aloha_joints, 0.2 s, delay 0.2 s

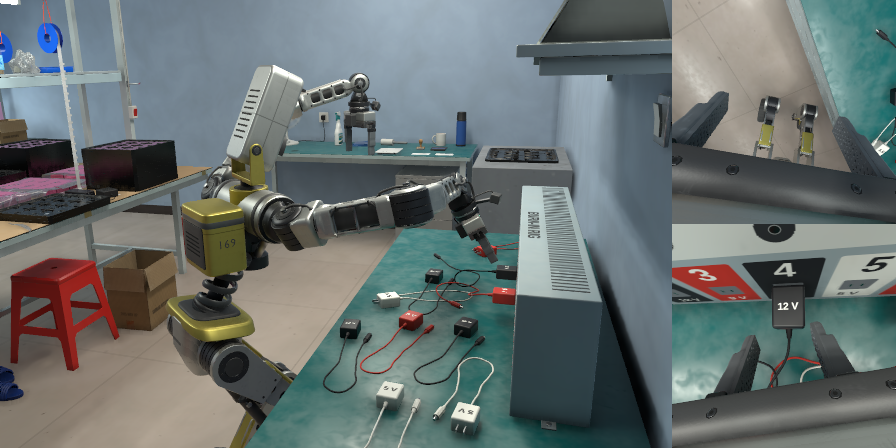R joints 121 60 -120 96 75 -78 77, 529 -407 109, 38 -33 -86, -66 -76 0, 54. L joints 139 8 -127 47 -38 106 -150, 497 123 331, 0 0 -100, 0 -100 0, 110. Torso joints 275. Base. Camera -607 -1383 605, 53 80 -27, 83 -56 -3
[2.422, 0.139, -2.224, 0.814, -0.658, 1.855, -2.621, 1.00, 2.111, 1.054, -2.091, 1.681, 1.308, -1.362, 1.337, 0.49, 0.275, 0.000, 0.000, 0.000]

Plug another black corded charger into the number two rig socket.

[2.422, 0.140, -2.224, 0.817, -0.658, 1.852, -2.620, 1.00, 2.231, 1.318, -2.029, 2.011, 1.421, -1.231, 0.732, 0.53, 0.275, 0.000, 0.000, 0.000]
